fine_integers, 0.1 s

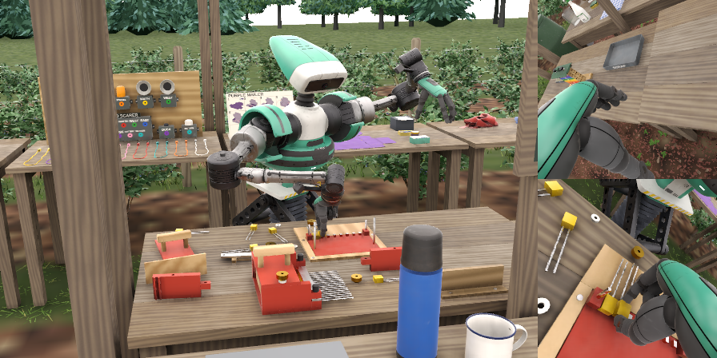R 375 -279 872, -1 0 -100, -79 61 1, 8, tips 15 31 124, 15 62 125, 7 45 62, -10 43 56, -22 42 51. L 441 232 1153, 0 0 -100, -100 0 0, 96, tips 15 12 123, 21 -106 124, 4 -106 125, -13 -107 122, -28 -104 102. Base. Camera 1408 -1510 1505, -69 67 -28, 71 71 -3
37501,-27882,87215,13903,-28138,-84,777,1514,3093,12368,1536,6224,12473,671,4517,6233,-1001,4296,5581,-2182,4171,5108,44069,23150,115291,22214,-22201,-4,9600,1509,1202,12308,2107,-10567,12423,400,-10620,12530,-1251,-10691,12154,-2812,-10439,10221,0,0,0

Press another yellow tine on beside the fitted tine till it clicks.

37453,-27905,86933,13907,-28136,-81,0,1723,4901,11778,1819,4484,11855,670,4520,6227,-1013,4323,5557,-2126,4105,5120,44075,23143,115288,22214,-22203,-2,9600,1509,1202,12308,2107,-10567,12423,400,-10620,12530,-1251,-10691,12154,-2811,-10439,10221,6,9,2
